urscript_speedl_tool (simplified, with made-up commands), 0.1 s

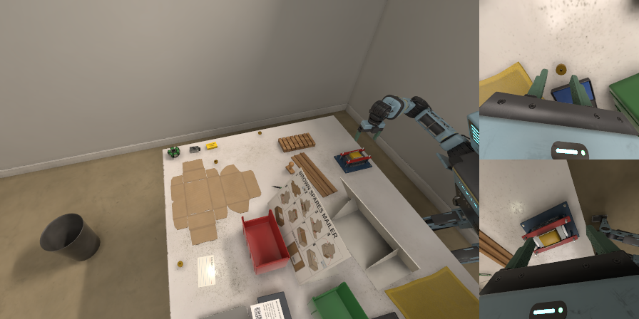R 707 949 970, 0 100 0, 100 0 6, 100. L 576 1044 -64, 3 100 -5, -92 5 39, 44. Base. Camera 1107, -2 75 66, 100 3 0

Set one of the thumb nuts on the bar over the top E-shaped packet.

right: speedl(in_tool([0.000, 0.000, 0.000, 0.00, 0.00, 0.00]), a=5)
right: rq_move(24)
left: speedl(in_tool([-0.005, -0.004, 0.036, -0.02, -0.05, -0.24]), a=5)
left: rq_move(153)
set_base([0.000, 0.000, 0.00])
